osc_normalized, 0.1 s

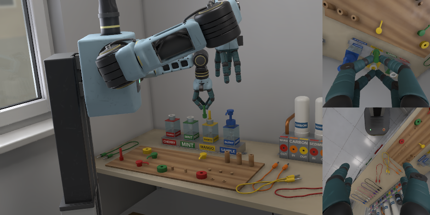R 411 -17 1257, 0 0 -100, 0 100 0, 112, tips 19 -66 131, 19 66 131, -19 66 131, -19 -66 131. L 414 468 1046, 4 17 -98, -96 27 0, 7, tips 19 12 130, 19 -12 131, -19 -7 131, -19 4 130. Base. Camera 112 -1282 1482, 6 97 -24, 99 -8 -8

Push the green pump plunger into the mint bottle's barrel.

[0.000, 0.000, 0.000, 0.000, 0.000, 0.000, -1.00, 0.000, 0.000, 0.000, 0.000, 0.000, 0.000, 0.000, 0.000, 0.000, 0.000, 0.000, 0.000, -0.036, 0.144, 0.020, 0.018, -0.004, 0.001, 1.00, 0.000, 0.000, 0.000, 0.000, 0.000, 0.000, 0.000, 0.000, 0.000, 0.000, 0.000, 0.000, 0.000, 0.000, 0.000]
